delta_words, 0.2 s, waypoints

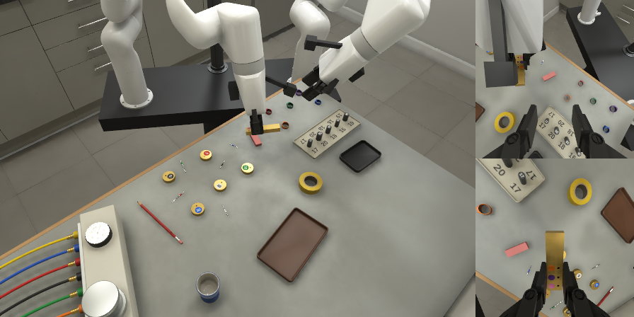R 51 617 623, 16 96 -23, -1 -23 -97, 21. L 193 549 692, -60 80 9, 14 -1 99, 50. Camera 757, 0 77 63, 100 0 0

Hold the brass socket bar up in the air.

R right 29 up 34 away 66 tipnear 6 cw 6 tipright 6 close 21 L right 17 down 8 near 7 tipaway 28 ccw 25 tipleft 14 close 13
